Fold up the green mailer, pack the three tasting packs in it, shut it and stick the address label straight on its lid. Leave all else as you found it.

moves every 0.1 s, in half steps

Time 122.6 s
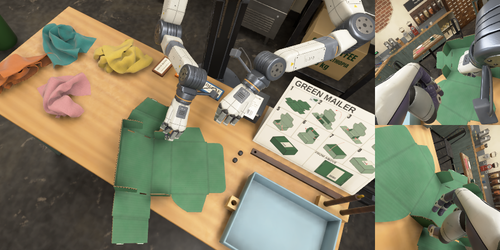C564 R497700341457590500500500400027t515526624i524568625m506568625r490540566l478539560e492681439 L536671339472595483561531573000t521456580i518452625m506457574r490459566l478461560e640631399

R487530501t501509498i499496499m500496499r500500498l501500498
R482538501t500503500i500498500m500498500r500500499l500500499
R484536500t500509498i500495499m500495499r500500498l500500498
R485536502t499500500i501500500m500499500r500500501l500500501
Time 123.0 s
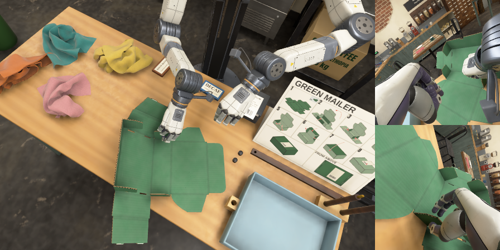C564 R494707341457590500500500400018t515532623i523565625m506565625r490540565l479539559e490682442 L536671339472595483561531573000t521456580i518452625m506457574r490459566l478461560e640631399

R487534501t500496501m500501501
R491520501i500502501
Rt500496501
hold
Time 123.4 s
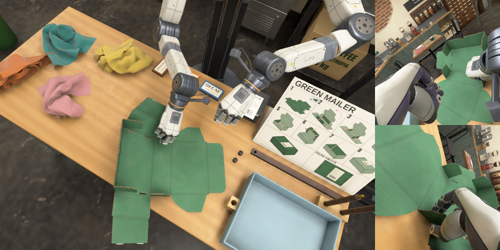C564 R492711341458591500500500400022t515528624i524566625m506565626r490540566l479539560e490683443 L536671339472595483561531573000t521456580i518452625m506457574r490459566l478461560e640631399

Rt500505500i500495500m500494500
hold
Rt500505500i500494500m500494500
Rt500504500i500494500m500494500
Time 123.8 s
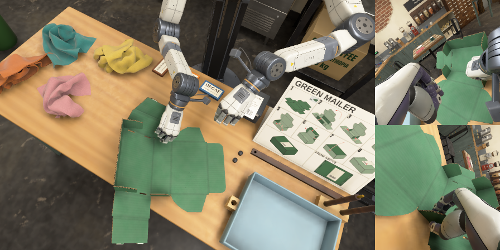C564 R492711341457590500500500400011t515533624i524560626m506559626r490540566l479539560e490683443 L536671339472595483561531573000t521456580i518452625m506457574r490459566l478461560e640631399

Rt500504500i500494500m500494500
Rt500504500i500494500m500494500
Rt500504500i500494500m500494499
Rt500504500
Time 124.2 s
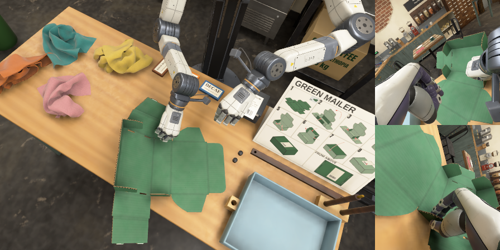C564 R492711341457590500500500400001t515537625i524553626m506552626r490540566l479539560e490683443 L536671339472595483561531573000t521456580i518452625m506457574r490459566l478461560e640631399

Rt500505498i499497498
Rt501515494i498493496m500494496r500500498l500500498
Rt502523490i497489495m499490494r500500497
Rt503525489i497488495m499489493l501500497
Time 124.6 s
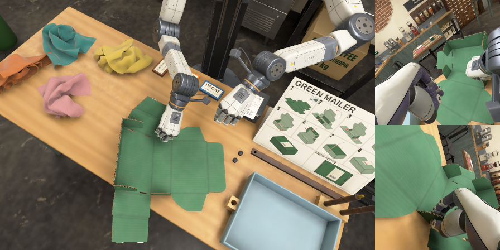C564 R492711341457590500500500400000t515539624i524552625m506552625r490540564l479539558e490683443 L536671339472595483561531573000t521456580i518452625m506457574r490459566l478461560e640631399

R500500500m499488494r500500497
Rr500500497l501501498
Rr500500497l500500498
Rr500500497l500500498
hold
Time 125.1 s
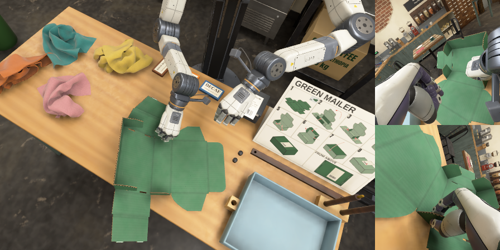C564 R492711341457590500500500400000t516539624i524552625m509551625r491540560l479540554e490683443 L536671339472595483561531573000t521456580i518452625m506457574r490459566l478461560e640631399

R497500502m496488493r500501497l500501498
R480500505500494500500
R462500511500486500500
R451498516500482500500r499501499l500501498
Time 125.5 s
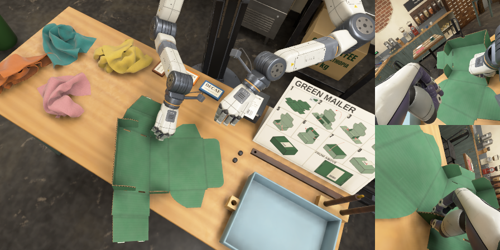C564 R487711343457590497507500400000t515539624i524552625m505551625r491541558l479541553e486683446 L536671339472595483561531573000t521456580i518452625m506457574r490459566l478461560e640631399

R450498518499480498500
R450500518502478499500
R454500521502478499500r500501499
R455500522500476500500
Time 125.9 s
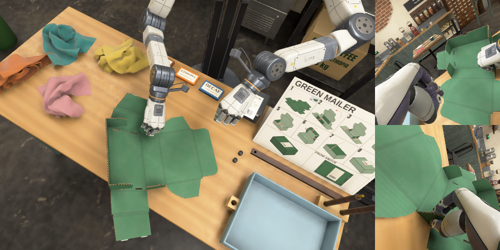C564 R477711347459591491522500403000t515539624i524552625m505551625r490542556l478542551e475681452 L536671339472595483561531573000t521456580i518452625m506457574r490459566l478461560e640631399

R457500526500472500500
R459500532500468500500
R465498535499468498500
R473500537499466498500
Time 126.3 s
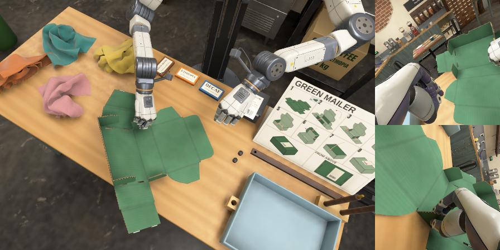C564 R469711353462591481544500410000t515539624i524552625m505551625r490542556l478542551e462677462 L536671339472595483561531573000t521456580i518452625m506457574r490459566l478461560e640631399

R485500537500464500500
R496500540500464500500
R507500543502466499500i496488495m500489494r500501499
R516500542502468499500
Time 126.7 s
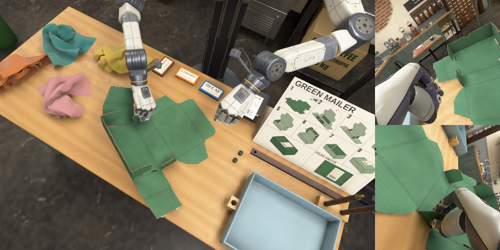C564 R469711361468591472565500424000t515539624i523553625m503551625r490543556l478542551e452670470 L536671339472595483561531573000t521456580i518452625m506457574r490459566l478461560e640631399

R523500538500470500500
R516500523500480500500
R506500510i498485494m503491495
hold
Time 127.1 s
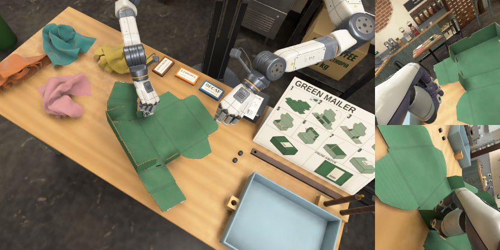C564 R472711365471590469574500432000t516540624i523553626m503550625r490543556l478542551e448666474 L536671339472595483561531573000t521456580i518452625m506457574r490459566l478461560e640631399

hold
hold
hold
Rt501517493i497489495m500493496 L485526525498498497500
